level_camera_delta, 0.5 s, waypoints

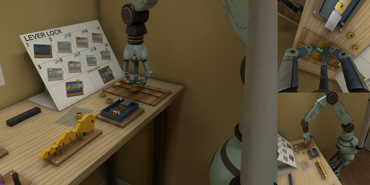R -13 360 886, 0 100 1, -84 -1 54, 23, tips 0 -33 146, 10 7 147, -10 7 147. Base. Camera 442, 0 42 91, 100 0 0

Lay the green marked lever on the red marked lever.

R440500400499500500486t500506498i499497499m501497499 B500500500
